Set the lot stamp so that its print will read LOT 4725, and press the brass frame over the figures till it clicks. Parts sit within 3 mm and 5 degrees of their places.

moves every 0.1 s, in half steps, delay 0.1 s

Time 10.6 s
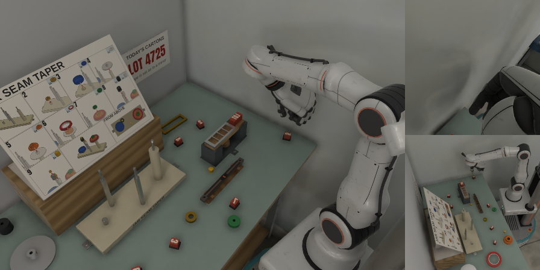C545 R577695466508597524595500468026t521533676i522600678m509562606r486557594l469555585e590610371

R500538500e500540500
R502538499e500540500
R502540499e500540500
R502534499e500540500
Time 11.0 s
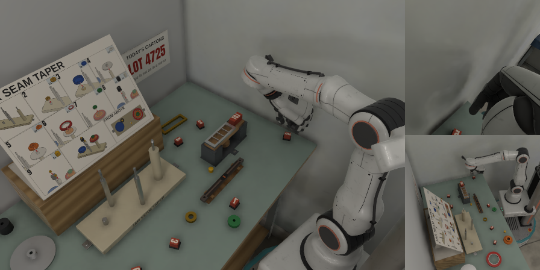C545 R577703466508597524595500468026t521533676i522600678m509562606r486557594l469555585e590616371

R500524500e501540497
R500510500e501524497
hold
hold
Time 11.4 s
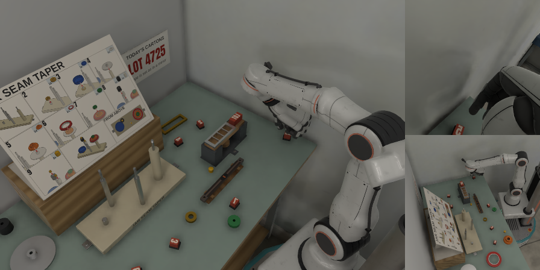C545 R577708466508597525595500469026t521533676i522600678m509562606r486557594l469555585e590624370

hold
hold
R502510505500498500500t501502500i500498500
R504520509t501505500i500495500
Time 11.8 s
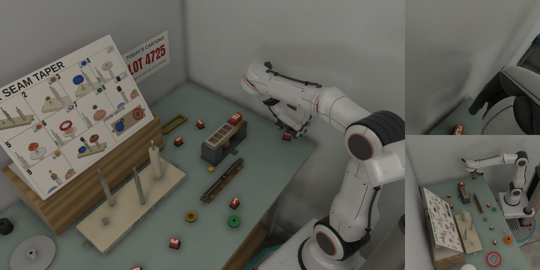C545 R577709467508597525595500469026t521533676i522599678m509562606r486557594l469555585e590624371

R504536509500498500500
R502544505t500504500
R501540502t500507499i501491498m500500498r500500498l501501499
R500526500t499500500i499499500m500501500r500500499l501500500
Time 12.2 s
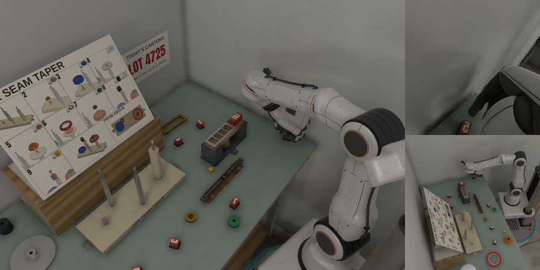C545 R578717469508597524595500470016t522540676i522593678m509562605r486557594l470555584e588624374

R501512497t500504499i500495499m500500499l501500499
Rt500498501i499503501m500500501r500500501l500500501
hold
hold
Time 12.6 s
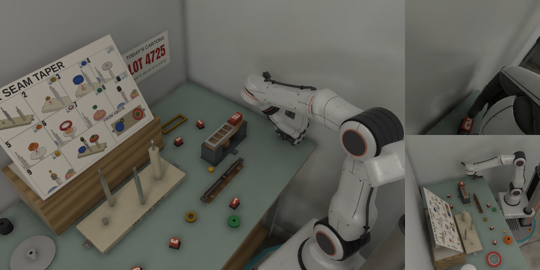C545 R578719468508597525595500470015t521540676i522592678m509562605r486557594l470555585e588624374

Rt500503500i500497500
Rt500506500i500494500
Ri500494500
Rt500505500i501494500
Rt500503499i501496499l501500499
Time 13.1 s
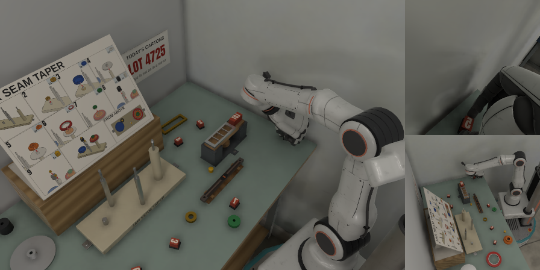C545 R578719468508597525595500470010t522544677i522589678m509562605r486557594l470555585e588624374

Rt500508497i501491497m500500497r500501497l501500497
Rt501513496i502487496m500499495r500500496l501500496
Rt501515496i502486496m500500495r500500496l501501496
R500498500m500500495r500500496l501501496
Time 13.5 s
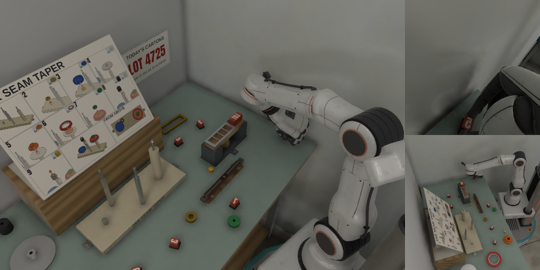C545 R578719468508597525595500470006t521546676i523586678m509561601r486557591l470556582e588624374

R500490500m500500496r500500496l501501496
R500476500500498500500m500500496r500501496l500501497
R495456498500492500500t502514496m500500496r500501496l500501497
R484440494500484500500m500500496r499501496l500501497
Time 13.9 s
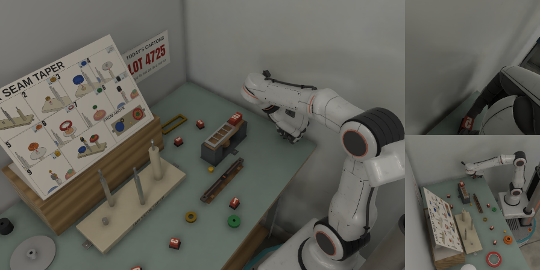C545 R577716468508597525596500471006t521546676i522586678m509562597r486557586l470557577e589624373

R463442491500464500500m500500496r499501496l500501497
R443452491500442500500m500501496l500501497
R437460492500434500500r500502498l500501498
R438462495501432502500m500502498r500502498
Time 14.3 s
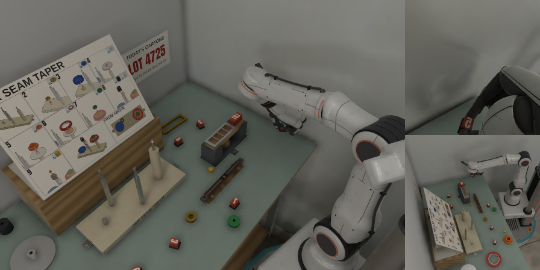C545 R569705467501597525600500497007t522546676i522586678m510562591r486558581l469559573e593623364

R442462498501430502500
R442462498501430502500
R444458497501432502500
R446458496501432502500
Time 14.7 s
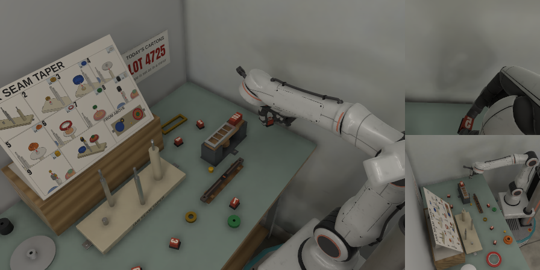C545 R554696466488597521586500552008t522546676i522586678m510564589r486560580l469559572e603624352

R446458496502432504500
R445458495500434504500
R442460494500432504500
R444466493502436504500
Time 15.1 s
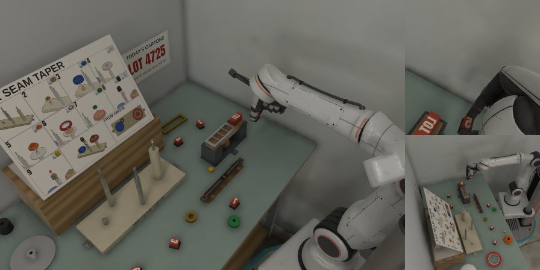C545 R541687464479597511549501587008t522546676i522586678m510564589r486560580l469559572e608626345

R448474491502440504500
R448480487500442504500
R453488484500448504500
R454492481502450504500
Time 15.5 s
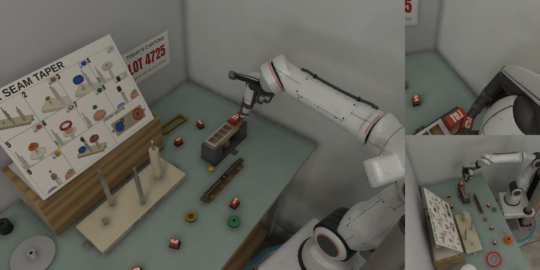C545 R529682461476597500506501600008t522546676i522586678m510564589r486560580l469559572e608626344

R458498480500452504500
R459500477500452504500
R459502477500452504500
R459504477500456504500
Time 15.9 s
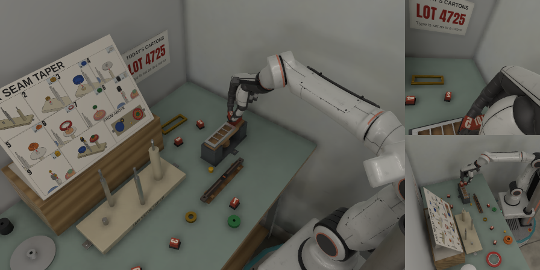C545 R521682456477597493474501597008t522546676i522586678m510564589r486560580l469559572e606626344

R460506479499454503500
R460508481497454503500
R461514483497452503500
R464522484497454503500
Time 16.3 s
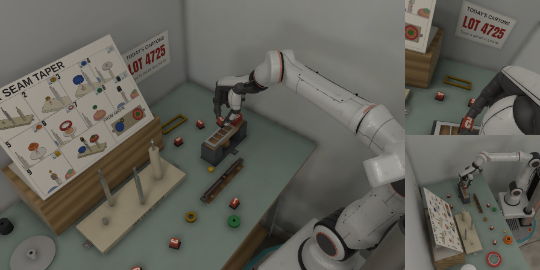C545 R511683450481597484439501579008t522546676i522586678m510564589r486560580l469559572e602624351

R474540487497466503500
R486552493499480503500
R497546497499490503500
R501530497
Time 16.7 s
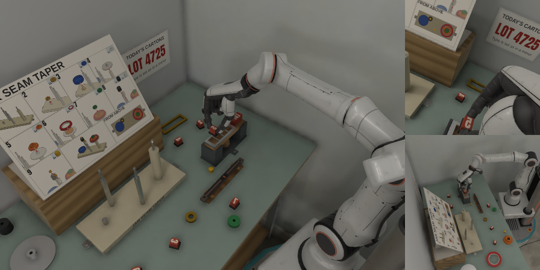C545 R506692447485597480422501563008t522546676i522586678m510564589r486560580l469559572e598623356

R502512499
hold
hold
hold
hold
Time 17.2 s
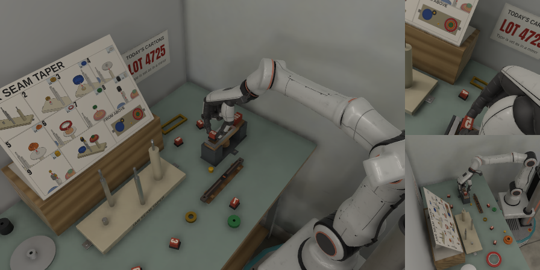C545 R506695447484597479422501563008t522546676i522586678m510564589r486560580l469559572e598623356

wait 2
R502504499500504500500
R503508497500506500500
R502510495500506500500
R503510497t503514496r499501499
R501510497
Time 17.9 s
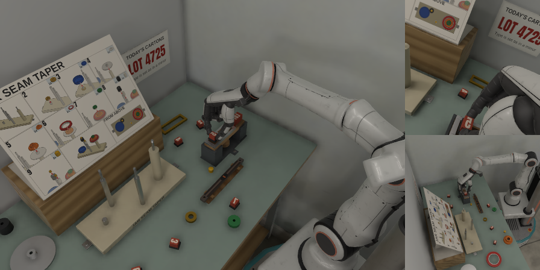C545 R507696447483597480424501565008t522546676i522586678m510564589r486560580l469559572e599624355

R500510500
R500510500
R502508499
R502506499
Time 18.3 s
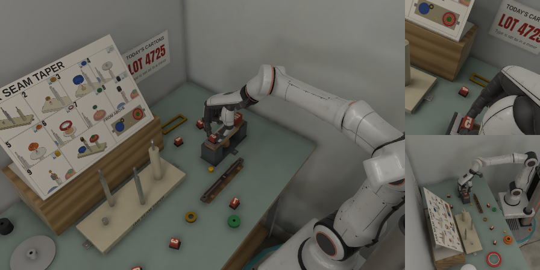C545 R506699447483597480425501566008t523546676i522586678m510564589r485561579l469559572e599624355

hold
R502498499
hold
R500500500
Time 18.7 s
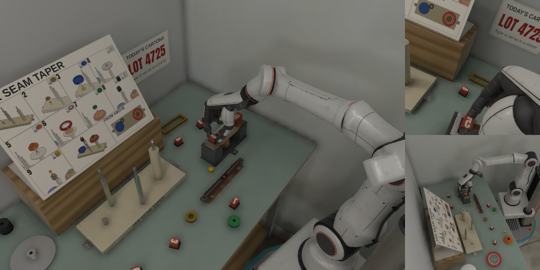C545 R507698447483597480425501566007t523546676i522586678m510564589r485561579l469559572e599624355

hold
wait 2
R502498499t501507498i501493498
Rt499500500i500499500
Rt500499500i500501500
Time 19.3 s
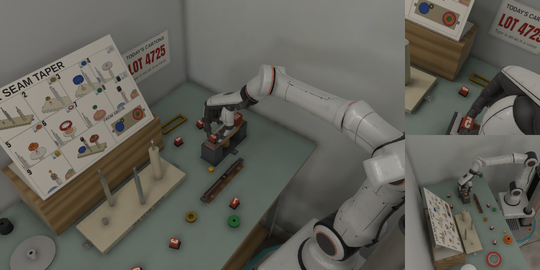C545 R507698447484597480425501566009t523545676i522587678m510564589r485561579l469559572e599624355

Rt500499500i500502500
Rt501498500i500502500
R500496500t500498500i499502500
R500492500t499492500i499509500m500497504r500500504l501498504
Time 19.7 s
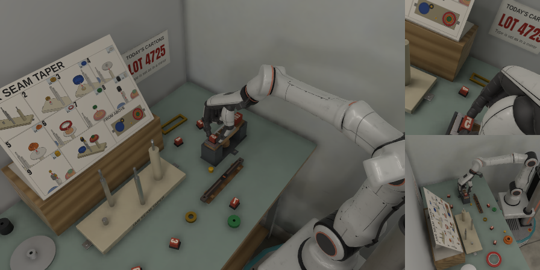C545 R507698447483597480425501566013t523543676i522589678m510564589r485561579l469559572e599624355

R502488499t499490500i499511500m500499505r500498505l500498504
R502472499m499499510r500497510l501497508
R502456499l500499505
R499450489505508496500m500500504r500500505l501500504
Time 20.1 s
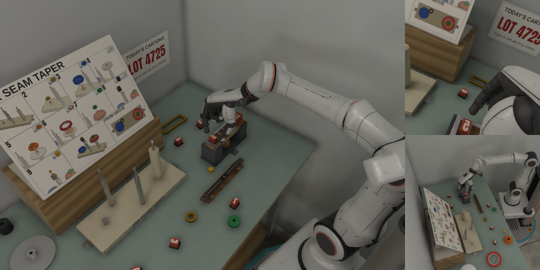C545 R507693446483597480425501566027t522533676i521600678m509562599r485557589l469556580e600624354

R500456480507516492500m500500503r500500503l501500502
R498468472509520491500m500500503r500500503l501500502
R499484470508522490500m500500503l501500502
R499494470508522490500m500500503l501500502
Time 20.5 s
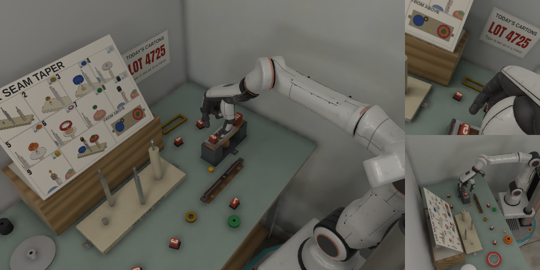C545 R507686442486598487433501575027t522533676i521601678m509562602r486558593l469556583e604625349

R499498470508522490500m500500503
R499500470508524488500r500499501l500499501
R500502467506524489500
R501504464504528489500
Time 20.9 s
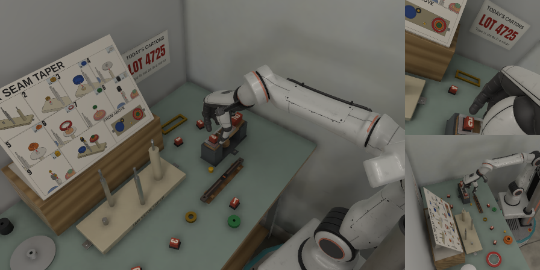C545 R507686435493600496450500587027t522533676i521601678m509562605r486557594l469555584e613626348

R503506459504534489500
R509510452502540490500
R515512442500544491500
R525514434499550494500
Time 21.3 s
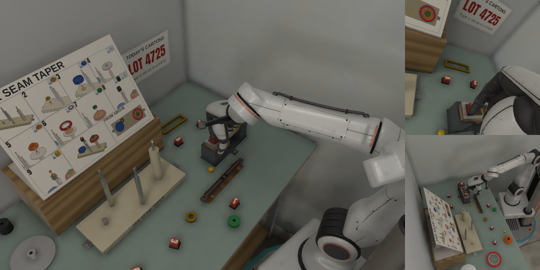C545 R509688425498600500478500597027t522533676i521601678m509562605r486557594l469555585e617627352

R531516424498556495500
R537520417497560497500
R537524417497560497500
R538528414496562495500
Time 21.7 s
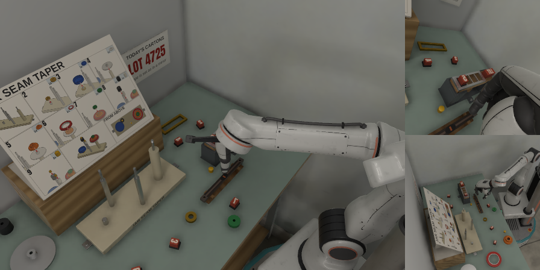C545 R516691409497600502522499598027t522533676i521601678m509562605r486557594l469555585e618626359

R534532416495562494500
R530544427493554494500
R523554444493542494500
R514554467494524496500
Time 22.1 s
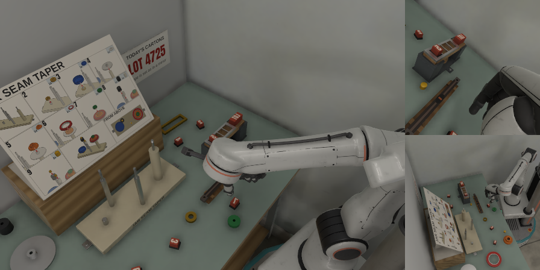C545 R523700394498600502558499582027t522533676i521601678m509562605r486557594l469555585e611625362

R506546489
R502524499495502498500
R502508499
hold
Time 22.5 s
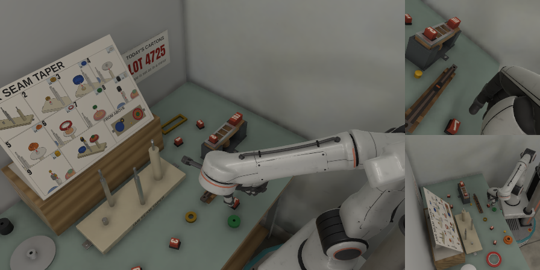C545 R523706392499600500561500579027t522533676i521601678m509562605r486557594l469555585e609624362

R503500501
hold
hold
hold
R500516509t500504500i500493499
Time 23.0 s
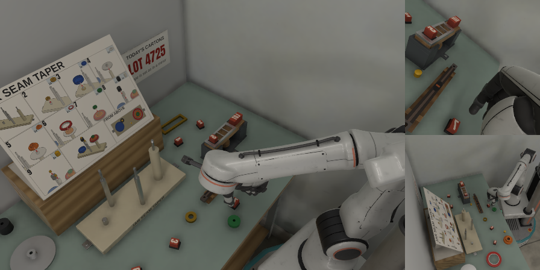C545 R523706392500600499561501579027t522533676i521601678m509562605r486557594l469555585e609624362

R499534518502500499500
R500546515t500504500i500495500
R500548509500502500500t499500500i500499500
R501540506t500505499i501495499m500500499r500501498l501501499
